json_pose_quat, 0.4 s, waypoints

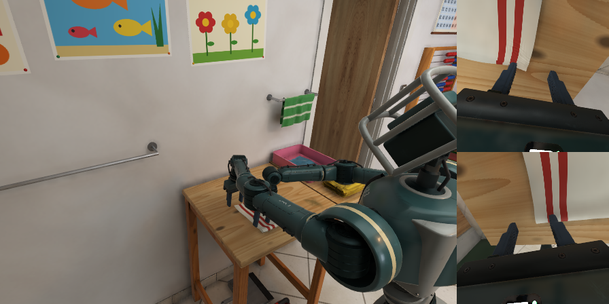R 467 109 52, -2 17 -99, 5 -98 -17, 57. L 644 126 47, 5 3 -100, -4 100 3, 57. Base. Camera -165 665 762, 77 -47 -43, -52 -85 1
{"right": {"position": [0.467, 0.109, 0.052], "rotation": [0.084, -0.996, -0.027, 0.008], "gripper": 0.057}, "left": {"position": [0.644, 0.126, 0.047], "rotation": [0.026, -0.021, 0.999, 0.015], "gripper": 0.057}, "base": [0.000, 0.000, 0.000]}

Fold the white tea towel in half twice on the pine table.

{"right": {"position": [0.461, 0.117, 0.018], "rotation": [0.084, -0.996, -0.024, 0.007]}, "left": {"position": [0.647, 0.127, 0.013], "rotation": [0.027, -0.018, 0.999, 0.015]}}
